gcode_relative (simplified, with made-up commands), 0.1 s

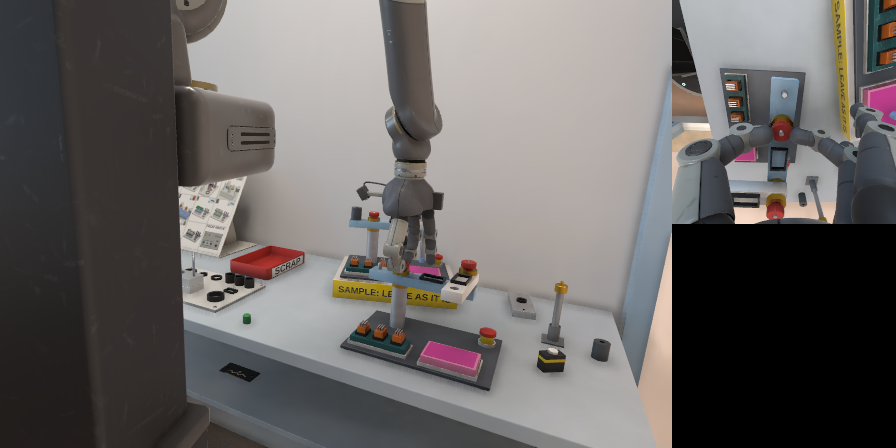R 459 -246 135, 3 -1 -100, 97 -24 3, 19, tips 0 -25 158, 30 95 176, 0 17 160, -30 95 177. Base. Camera -337 -290 385, 95 22 -21, 23 -97 4

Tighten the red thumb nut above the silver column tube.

G91 G1 X-0.4 Y0.2 Z0.0 A0.0 B0.0 C-3.2 S3.8
